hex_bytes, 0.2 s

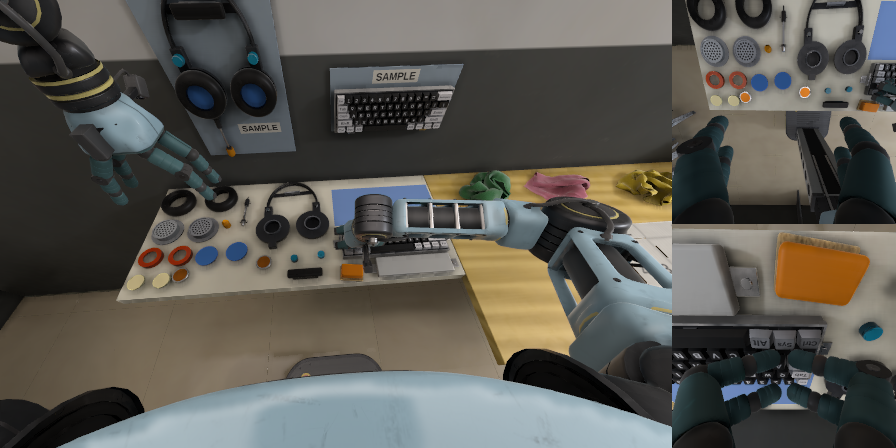R 57 519 311, -4 93 36, -100 0 -10, 6, tips 19 -11 109, 19 11 109, -19 10 109, -19 -10 109. L -265 256 251, 0 100 0, 100 0 8, 112, tips 19 66 131, 19 -66 131, -19 -66 131, -19 66 131. Camera 558, 0 82 57, 100 0 0

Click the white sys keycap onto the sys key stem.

800800800800800800FF980082A7FC8007C98038007C97FE8008377FF800800800800800800000800800800800800800800800800800800800
